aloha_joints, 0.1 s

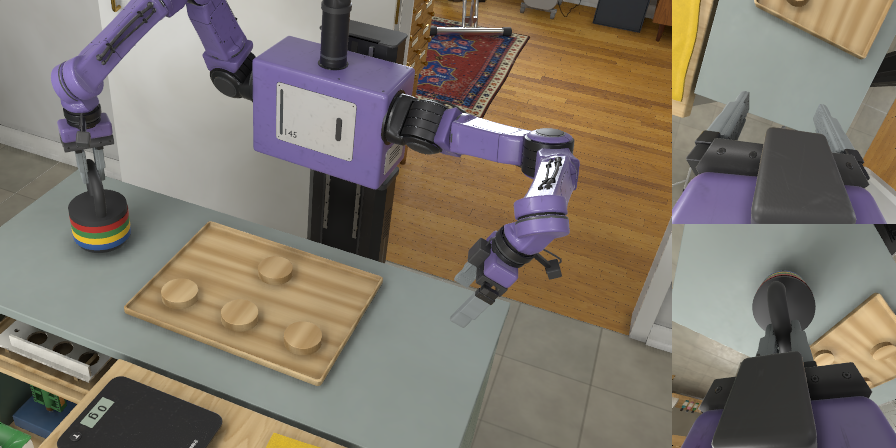R joints 158 3 -7 92 22 -78 142, 520 -305 172, 0 0 -100, -79 62 0, 22. L joints 136 74 55 73 -16 -118 -35, 503 482 181, 12 -42 -90, -96 -26 0, 94. Torso joints 698. Base. Camera 1479 670 1040, -73 -33 -60, -45 89 6
[2.367, 1.292, 0.954, 1.270, -0.284, -2.059, -0.612, 1.00, 2.765, 0.045, -0.122, 1.614, 0.389, -1.353, 2.485, 0.23, 0.698, 0.000, 0.000, 0.000]

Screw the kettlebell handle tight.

[2.368, 1.293, 0.954, 1.270, -0.283, -2.061, -0.612, 1.00, 2.742, -0.089, -0.231, 1.609, 0.573, -1.381, 2.868, 0.49, 0.698, 0.000, 0.000, 0.000]
